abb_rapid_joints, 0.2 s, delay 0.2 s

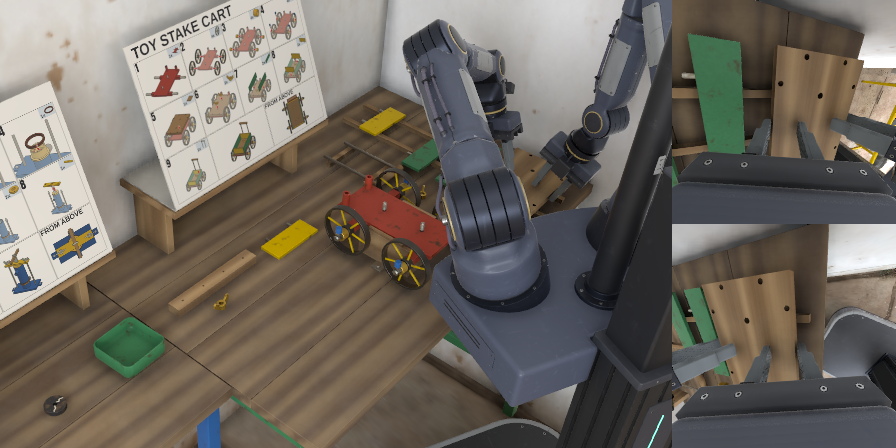R joints -8 43 -21 138 -19 -20 74, 356 -192 848, 32 16 -93, -84 -40 -36, 37. L joints -18 81 23 60 -26 65 -18, 459 -143 850, -32 -16 -93, -84 -40 36, 37. Torso joints 575. Base. Camera -785 908 1967, 68 -36 -64, -43 -90 6
T_ROB_R: MoveAbsJ [-7.7,43.1,-21.4,138.1,-18.6,-20.4,74.0], vmax, fine, tool0;
T_ROB_R: g_MoveTo 37.2;
T_ROB_L: MoveAbsJ [-18.4,80.9,22.9,60.0,-25.7,65.2,-18.3], vmax, fine, tool0;
T_ROB_L: g_MoveTo 37.2;
Set_torso [575.2];
Set_base [0.0,0.0,0.0];

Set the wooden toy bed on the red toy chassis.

T_ROB_R: MoveAbsJ [-12.8,28.5,-21.6,139.8,-18.0,-7.6,74.1], vmax, fine, tool0;
T_ROB_R: g_MoveTo 35.9;
T_ROB_L: MoveAbsJ [-18.6,74.8,25.9,62.4,-24.6,69.9,-15.5], vmax, fine, tool0;
T_ROB_L: g_MoveTo 35.9;
Set_base [0.0,-0.1,0.0];
